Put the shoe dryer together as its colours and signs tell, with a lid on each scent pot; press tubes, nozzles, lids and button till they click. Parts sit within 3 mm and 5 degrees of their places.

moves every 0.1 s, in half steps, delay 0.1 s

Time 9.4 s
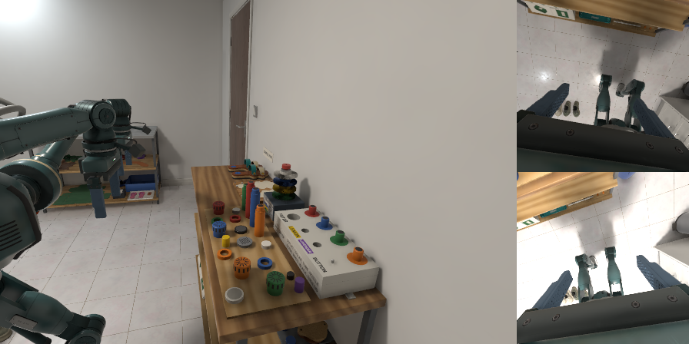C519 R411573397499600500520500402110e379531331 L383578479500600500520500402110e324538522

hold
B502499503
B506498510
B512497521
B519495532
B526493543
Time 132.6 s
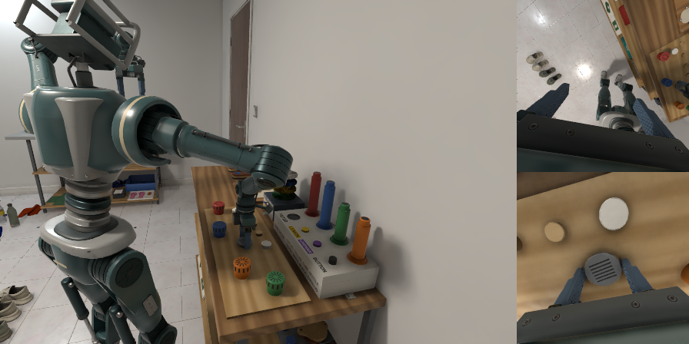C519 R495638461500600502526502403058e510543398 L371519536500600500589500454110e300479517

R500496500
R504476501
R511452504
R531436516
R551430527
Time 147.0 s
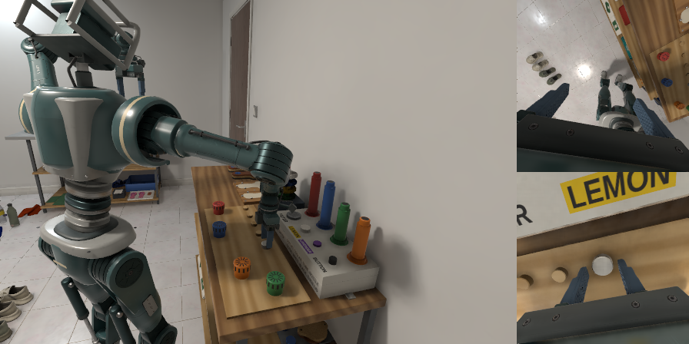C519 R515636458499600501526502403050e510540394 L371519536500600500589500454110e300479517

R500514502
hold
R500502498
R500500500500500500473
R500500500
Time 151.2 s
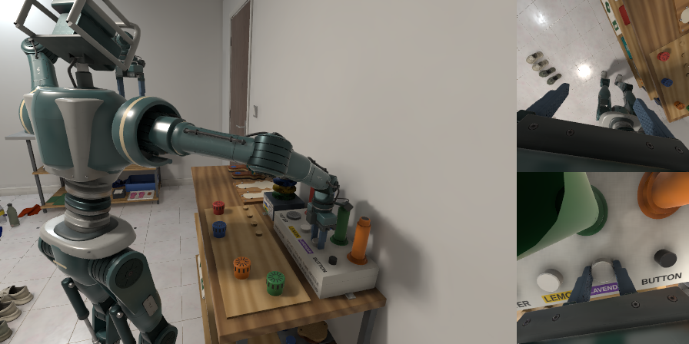C519 R556622438501600502526502403035e508534389 L371519536500600500589500454110e300479517

hold
R498498498500500500515
hold
hold
hold
R498496500500500502519
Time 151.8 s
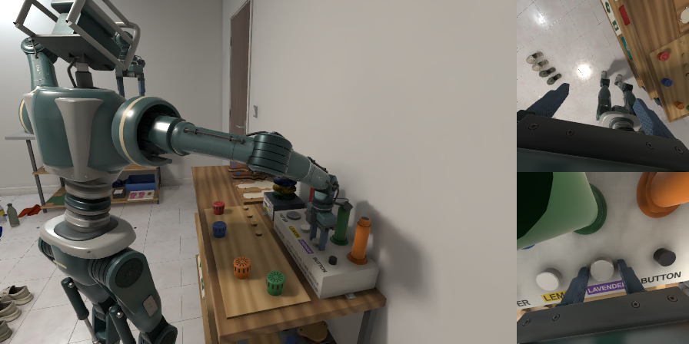C519 R555622438501600502526502403050e508534388 L371519536500600500589500454110e300479517

R485484496500500500500
R466474491
R436478481500500498500
R411490475500500498500
R399498471500500498500e465458443
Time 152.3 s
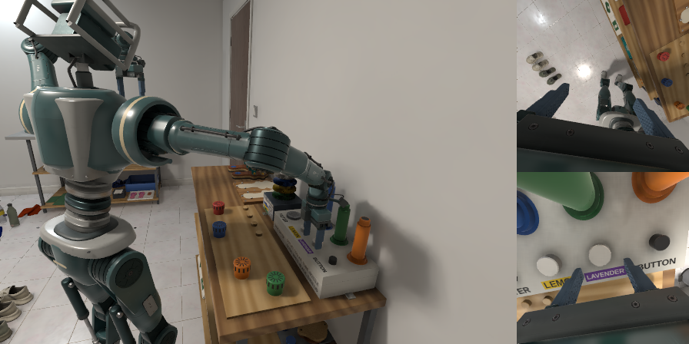C519 R548618436501600502526501403069e505529383 L371519536500600500589500454110e300479517

R396502469502500498500e464464449
R397502471502500498500
R396504469
R399506471502500498500
R401510472501500496500
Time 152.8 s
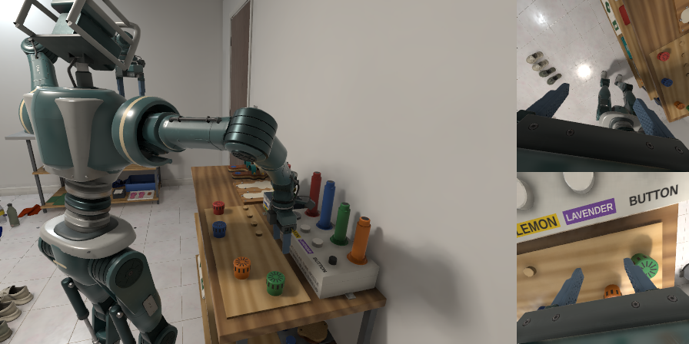C519 R522618428504600502526501403069e497519370 L371519536500600500589500454110e300479517

R401520472
R407528474
R428526478500500500500
R449520485
R475510494502500500500
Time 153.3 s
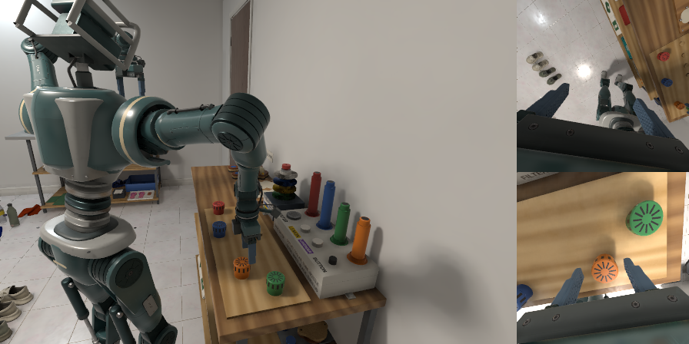C519 R497623421506600503526501403069e493514367 L371519536500600500589500454110e300479517

hold
R500500500
hold
R500502502
R500514500
R502528500
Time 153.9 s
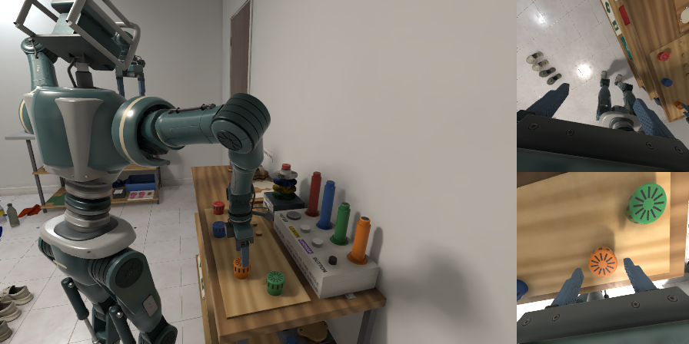C519 R494624420506600504526502403069e493514367 L371519536500600500589500454110e300479517

R500536500498500500500
R500536500
R500532500
R500524500
R500514500
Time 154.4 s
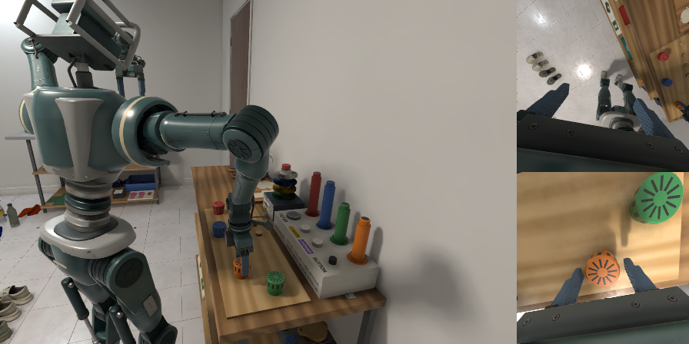C519 R494633420506600503526501403069e498520372 L371519536500600500589500454110e300479517

hold
hold
R500500500500500500472
hold
hold
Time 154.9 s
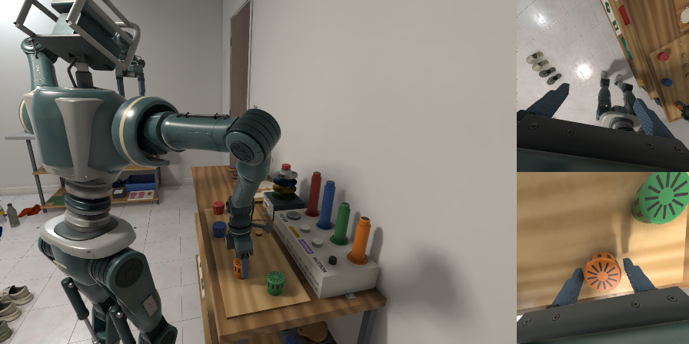C519 R494634420506600503526501403063e499521372 L371519536500600500589500454110e300479517

hold
R500496500
R502474500e483488480
R510450500
R530432499
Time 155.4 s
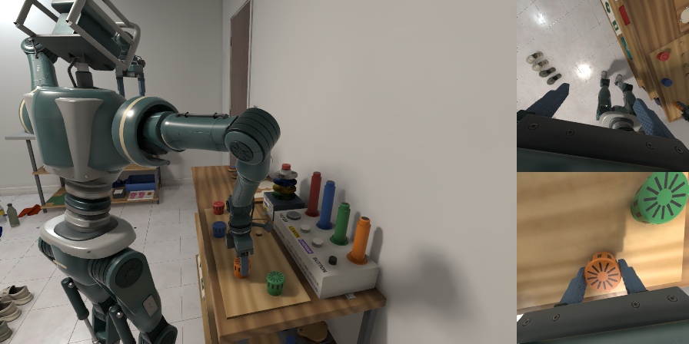C519 R495632420506600503526501403052e497520371 L371519536500600500589500454110e300479517

R552424498
R573428499
R585436501
R589444501
R589446501e493502493
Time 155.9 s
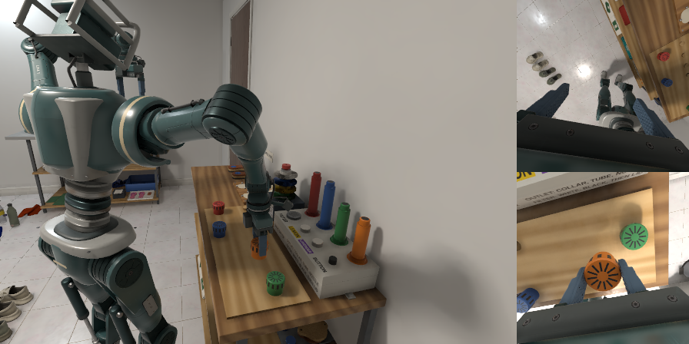C519 R509614420506600503526501403052e489510365 L371519536500600500589500454110e300479517

R591444500e499510496
R591444500
R591444500
R589446501
R589446501
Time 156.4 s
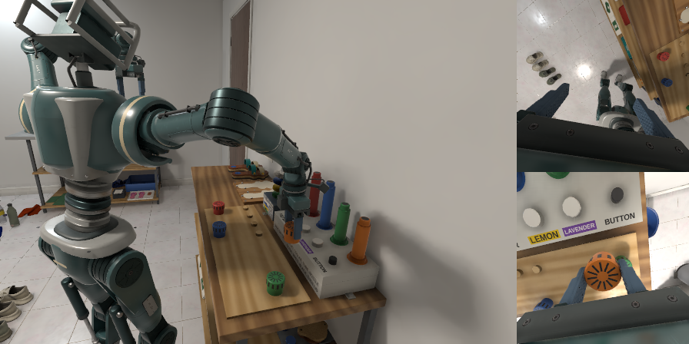C519 R533599420507600503526501404052e489512364 L371519536500600500589500454110e300479517

R591444500
R591444500
R589446501
R593448502
R597452502
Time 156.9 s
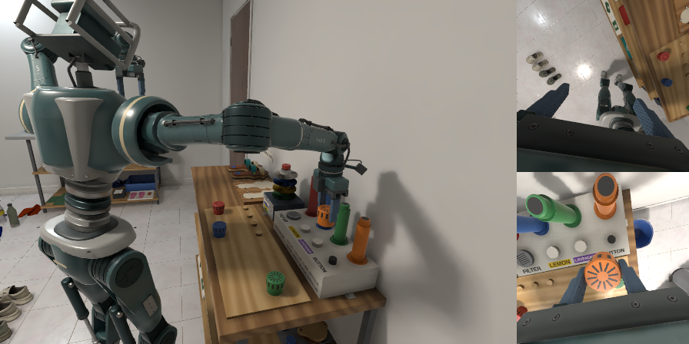C519 R557584420506600503527501404052e497517371 L371519536500600500589500454110e300479517

R599468501
R595484500
R573500501
R549508501
R524510498
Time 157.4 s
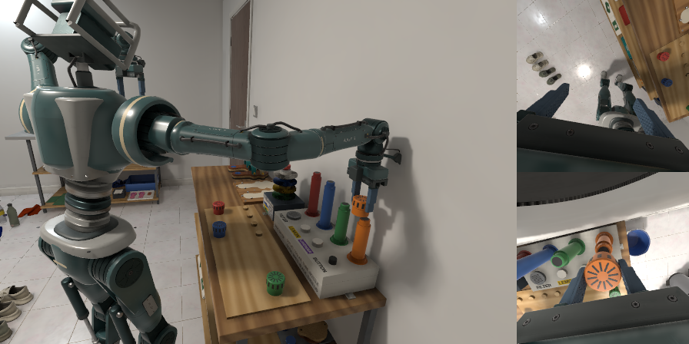C519 R580578421506600504527502404052e508531389 L371519536500600500589500454110e300479517

R508512499
R502508498
hold
hold
hold
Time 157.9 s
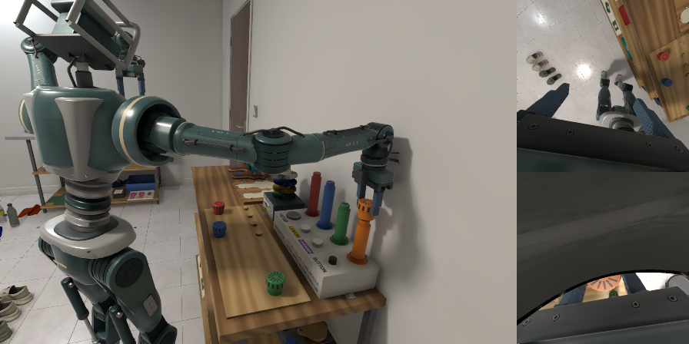C519 R583580420507600503526501404052e510533392 L371519536500600500589500454110e300479517

R500502500
R502506500
R502514500
R500522500
R498526500
R500524498
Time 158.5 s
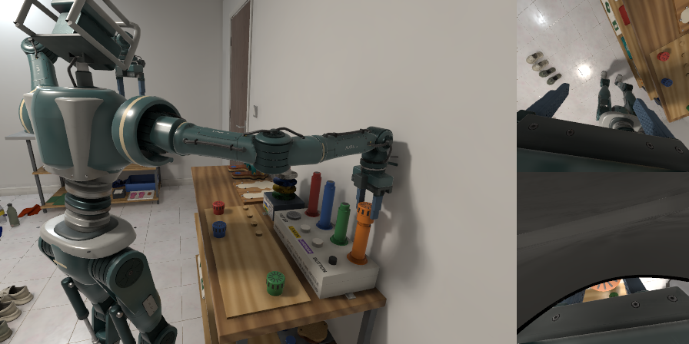C519 R584583421507600503526501404052e510533392 L371519536500600500589500454110e300479517

R500528498
R500532498
R500538498
R500538498
R500526498
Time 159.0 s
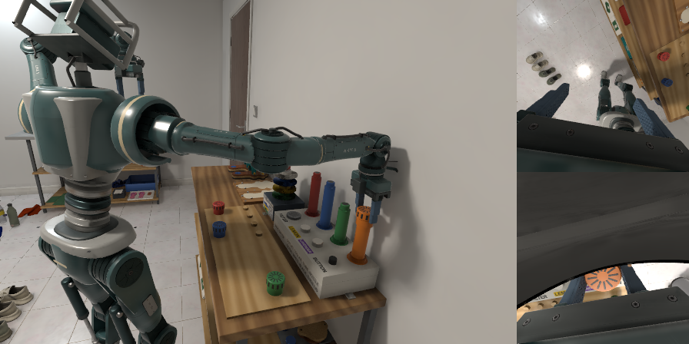C519 R584586421509600504526502403052e509533391 L370519536501600500589499454110e300479517

R500516498
R500506498
R500498498
R500496498
hold
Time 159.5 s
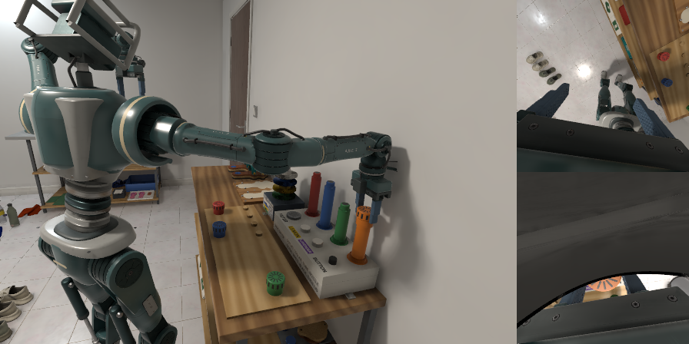C519 R584586421507600503526501403052e509533392 L371519536500600500589500454110e300479517

hold
R500500500500500500500
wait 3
R500500500500500500524
hold
hold
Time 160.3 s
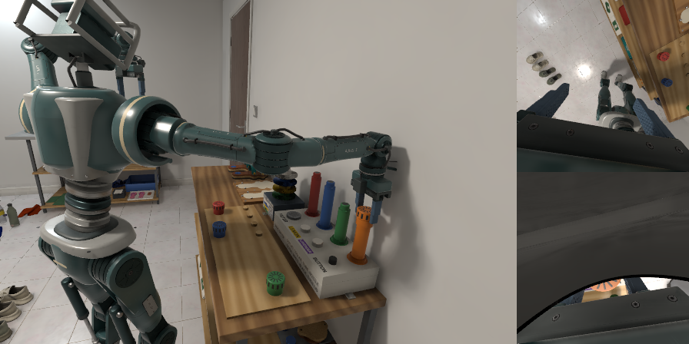C519 R584586421507600503526501404059e510533392 L371519536500600500589500454110e300479517

hold
hold
hold
R500498500
R498478500
R496452499
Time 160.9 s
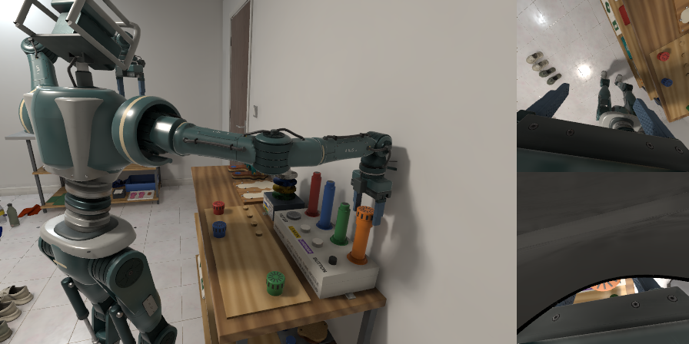C519 R584585421507600503526501404076e510533392 L371519536500600500589500454110e300479517

R474452492500500498500
R443474484500500498493
R420512478
R412546477500500502500
R412568479
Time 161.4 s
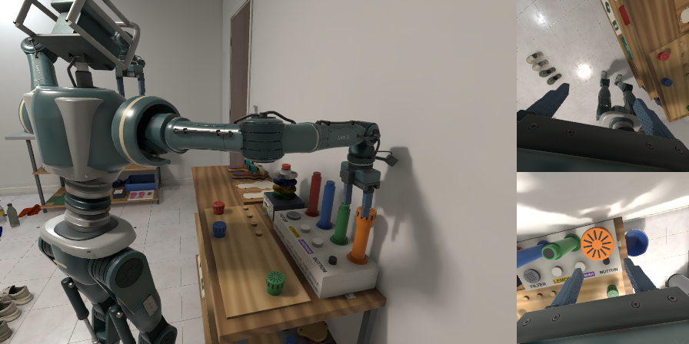C519 R571580417509600503526500404069e504523380 L371519536500600500589500454110e300479517

R414572479e459462454
R414572479
R418568480
R418568480
R418570480500500502500
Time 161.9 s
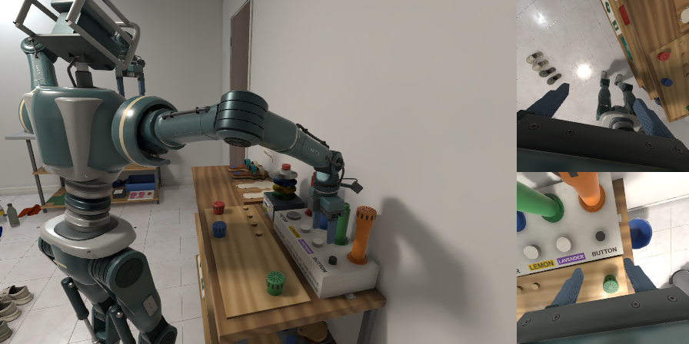C519 R549599412508600503526501404069e493512368 L371519536500600500589500454110e300479517

R418570478
R420568480
R420568480
R420566482
R435554484
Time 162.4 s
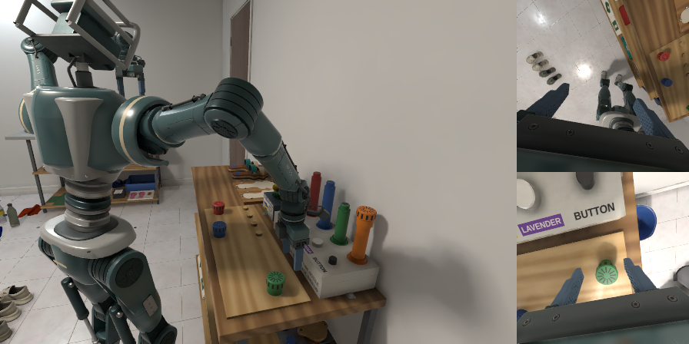C519 R528617407507600503526501403069e490508366 L371519536500600500589500454110e300479517

R452540489
R475522494
R490508498
hold
hold
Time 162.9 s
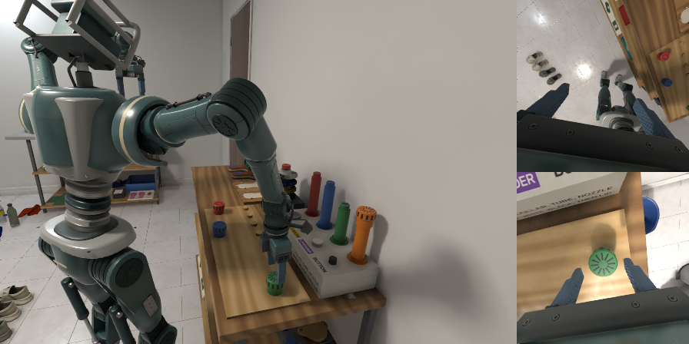C519 R519624405507600503526501403069e491508367 L371519536500600500589500454110e300479517

R502514500
R502528500
R500536500
R500536500
R498532500
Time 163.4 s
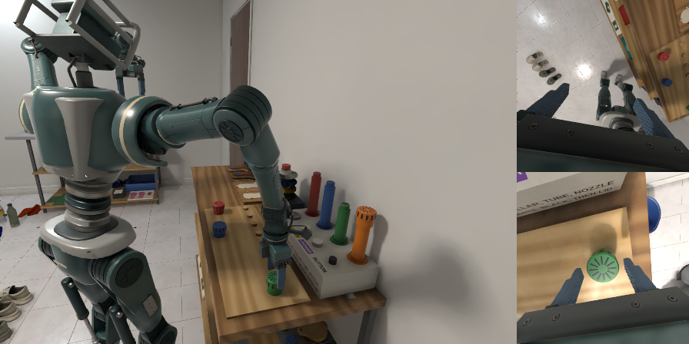C519 R519630405507600503526501403069e493511369 L371519536500600500589500454110e300479517

R500524500
R500512500
hold
hold
R500500500500500500472
hold
